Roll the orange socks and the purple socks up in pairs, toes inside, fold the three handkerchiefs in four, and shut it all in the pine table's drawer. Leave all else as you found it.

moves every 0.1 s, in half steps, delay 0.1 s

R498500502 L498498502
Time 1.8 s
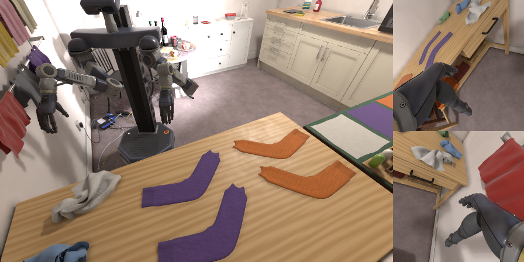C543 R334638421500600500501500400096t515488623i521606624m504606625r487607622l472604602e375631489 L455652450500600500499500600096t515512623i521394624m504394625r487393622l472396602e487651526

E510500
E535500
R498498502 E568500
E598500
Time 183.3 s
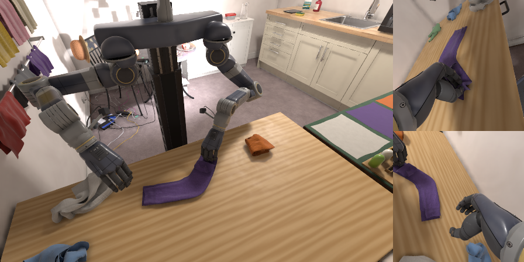C543 R436624334500600500586500449050t515514624i521579625m504580625r487580622l472582609e357582398 L510665387497600496555505583001t516458621i521443624m504442624r488445622l473443609e574632470

L494476493522500486500
L494476493522500486500
L494478493522500486500
L494484493522500486500
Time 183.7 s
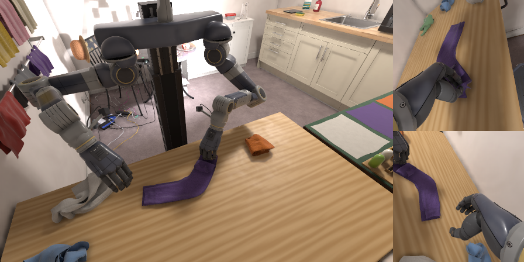C543 R436624334500600500586500449050t515514624i521579625m504580625r487580622l472582609e357582398 L510660386508599511555487582001t516458621i521443624m504442624r488445622l473443609e574630453

L495486491522500486500
L494488489522500486500
L491490485522500486500
L492490483522500486500e480462427
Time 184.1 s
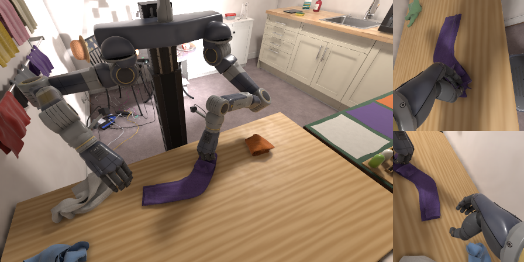C543 R436624334500600500586500449050t515514624i521579625m504580625r487580622l472582609e357582398 L509657385518594527552467578001t516458621i521443624m504442624r488445622l473443609e572624436

L490492482522500486500e476462432
L490494482522500486500
L491496481522500486500
L491498481520500485500
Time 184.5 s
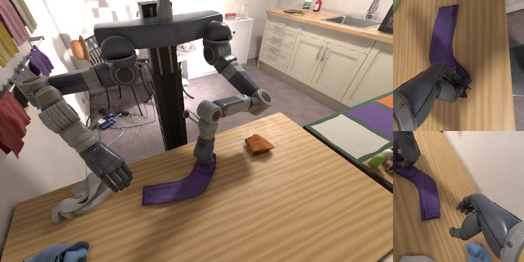C543 R436624334500600500586500449050t515514624i521579625m504580625r487580622l472582609e357582398 L507655381529586543548448571001t516458622i521443624m504442624r488445622l473443609e567616421

L490500482517500486500
L490502482513500491500
L493506481512500492500
L492508483512500492500
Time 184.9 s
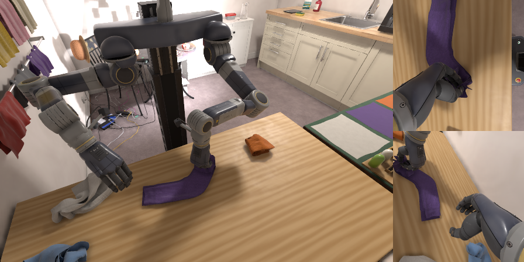C543 R436624334500600500586500449050t515514624i521579625m504580625r487580622l472582609e357582398 L505655377537575554542434563001t516458622i521443624m504442624r488445622l473443609e559611411

L490508482513500491500
L489510480513500491500
L489512480512500492500
L491512481510500493500
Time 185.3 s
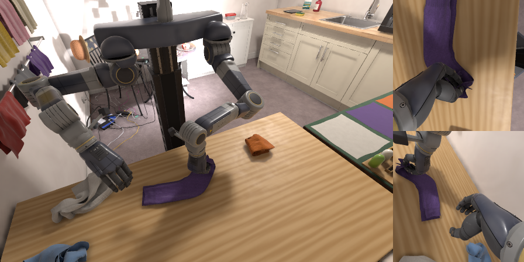C543 R436624334500600500586500449050t515514624i521579625m504580625r487580622l472582609e357582398 L503656373542567562537425555001t516458622i521443624m504442624r488445622l473443609e551608405

L494508489501500498500t500498500
L497504497491500505500i500502500
L500502500487500509500t500501500i500500501m500499500r500498500l500498500
L500502500484500510500t499507502i500496501m500497501r500494500l500494500
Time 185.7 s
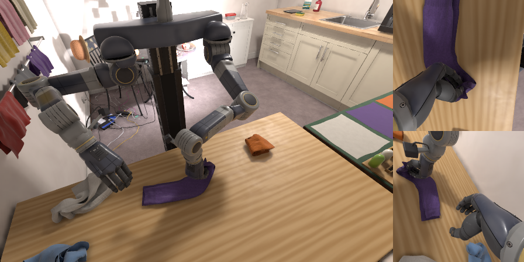C543 R436624334500600500586500449050t515514624i521579625m504580625r487580622l472582609e357582398 L501658369542565563536424554001t516458622i521443624m504442624r488445622l473443609e547607403

L497500497484500510500t499511502i500494501m500495501r500492500l500493500
L497500497484500510500t499510502i500493501m500495501r500492500l500492500
L496502498482500511500t500508501i500494501m500495501r500494500l500494500e524506515
L496502498482500511500i500496500l500496500
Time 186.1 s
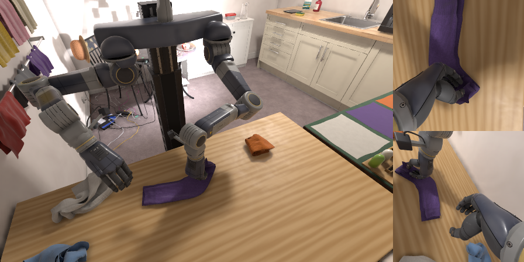C543 R436624334500600500586500449050t515514624i521579625m504580625r487580622l472582609e357582398 L500659368537575555541434562015t515468624i521438625m504437625r488437621l472436609e551610406

L497500497481500513500t500504500i500497500m500497500r500497500l500496500
L498500495478500514500t500503500i500497500m500497500r500497500
L496500494477500516500t500504500i500496500m500496500r500496500l500496500
L495502496476500515500t500504500
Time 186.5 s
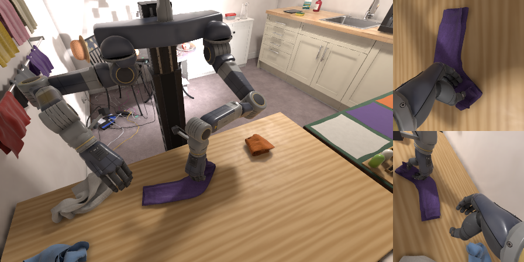C543 R436624334500600500586500449050t515514624i521579625m504580625r487580622l472582609e357582398 L499660366529586543547448571024t515473624i521433626m504433625r488433622l472430609e557612411

L496502494476500515500t500504500i500497500m500496500r500497500l500496500
L496500494476500515500t500504500i500497500m500497500r500497500l500497500
L494498493477500516500t500504500i500497500m500497500r500497500l500497500
L494500493478500514500i500496500m500497500r500497500l500497500
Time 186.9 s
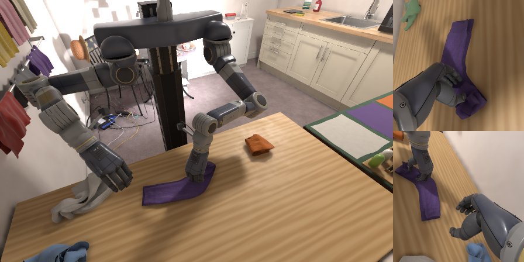C543 R436624334500600500586500449050t515514624i521579625m504580625r487580622l472582609e357582398 L498661364518595526552468579033t515477624i521429626m504429626r487429622l472426609e562618419

L494502493482500511500t500503500m500497500r500497500l500497500
L493502490484500510500t500503500i500497500m500496500r500496500l500496500
L492502488484500510500t500504500i500497500
L492504490485500509500i500497500m500497500r500497500l500497500
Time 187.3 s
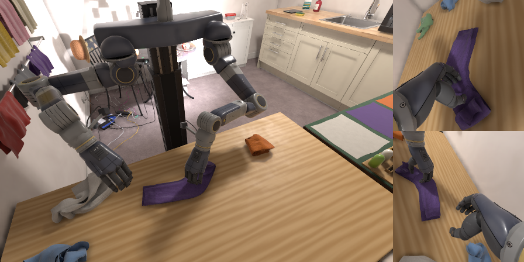C543 R436624334500600500586500449050t515514624i521579625m504580625r487580622l472582609e357582398 L496661361509599513555485582041t514481624i521425626m504425626r487425622l472423609e564623425

L493502492488500508500t501503500r500498500e503508512
L496498494490500507500i500498500m500498500r500498500l500498500
L499494497493500506500
L497490501494500504500t500501500r500499500
